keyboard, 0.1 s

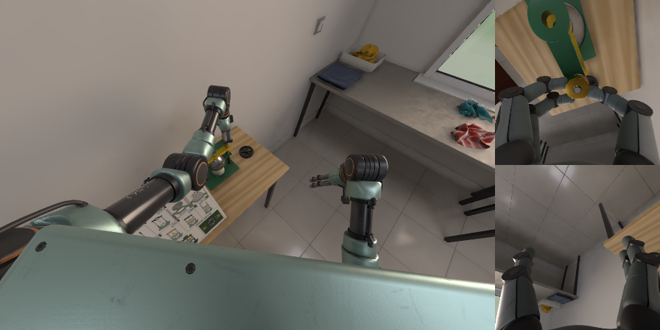R 327 580 275, 14 96 26, -98 11 13, 126, tips 0 -75 146, 12 74 147, -12 74 147. L -104 613 534, 0 100 -1, -30 0 95, 17, tips 0 19 129, 12 -19 131, -12 -10 129. Base. Camera 842, 0 85 53, 100 0 0

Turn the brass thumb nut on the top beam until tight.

L> s1 x13 thumb 0 5 2 index 0 -7 2 middle 0 -2 1
